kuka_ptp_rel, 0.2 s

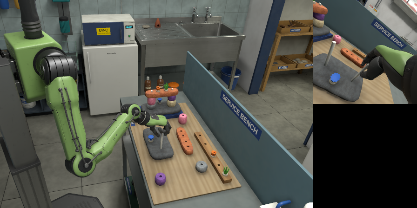R joints -10 28 128 -71 36, 455 -292 991, 24 -8 -97, 91 -32 25, 18, tips 15 31 124, 23 63 126, 6 63 126, -10 40 66. Torso joints 821. Base. Camera -159 -1019 1767, 52 66 -54, 80 -60 4

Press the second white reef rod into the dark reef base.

PTP_REL {A1 -0.50, A2 3.17, A3 4.33, A4 -1.90, A5 2.41}
GRIP(17.7)
